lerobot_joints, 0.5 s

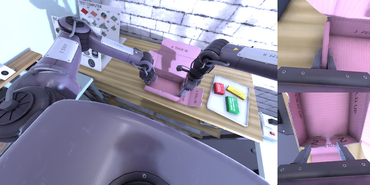R joints 104 25 -118 92 -68 12 67, 496 -114 84, 0 0 -100, 100 0 0, 71. L joints 89 34 -115 104 -54 -34 156, 523 123 22, 49 1 -87, 1 -100 0, 10. Torso joints 759. Base. Head 24 62. Camera 104 27 601, 42 19 -89, 41 -91 0
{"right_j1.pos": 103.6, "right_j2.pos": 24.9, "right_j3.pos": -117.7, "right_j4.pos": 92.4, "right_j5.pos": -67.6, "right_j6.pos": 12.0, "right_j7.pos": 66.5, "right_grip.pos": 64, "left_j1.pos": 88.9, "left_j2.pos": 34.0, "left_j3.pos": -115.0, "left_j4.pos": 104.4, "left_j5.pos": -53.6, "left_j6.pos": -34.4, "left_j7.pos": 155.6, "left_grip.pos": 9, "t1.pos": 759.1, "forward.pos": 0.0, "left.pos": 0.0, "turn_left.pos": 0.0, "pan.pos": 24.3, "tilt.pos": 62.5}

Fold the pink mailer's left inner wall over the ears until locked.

{"right_j1.pos": 102.8, "right_j2.pos": 24.9, "right_j3.pos": -118.2, "right_j4.pos": 92.4, "right_j5.pos": -66.7, "right_j6.pos": 10.7, "right_j7.pos": 66.6, "right_grip.pos": 65, "left_j1.pos": 86.5, "left_j2.pos": 33.4, "left_j3.pos": -117.3, "left_j4.pos": 102.9, "left_j5.pos": -47.7, "left_j6.pos": -37.3, "left_j7.pos": 152.1, "left_grip.pos": 7, "t1.pos": 756.7, "forward.pos": 0.0, "left.pos": -0.1, "turn_left.pos": 0.0, "pan.pos": 24.3, "tilt.pos": 62.5}
